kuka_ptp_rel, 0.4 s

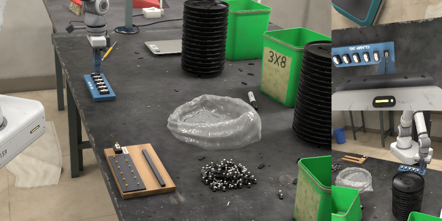R joints -71 24 113 0 43 36, 216 452 805, 0 0 -100, -57 82 0, 4. Torso joints 356. Camera 919 -1003 1385, -27 87 -42, 95 31 3

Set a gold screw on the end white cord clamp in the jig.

PTP_REL {A1 0.01, A2 0.03, A3 -0.04, A4 0.09, A5 0.07, A6 47.94}
GRIP(0.0)
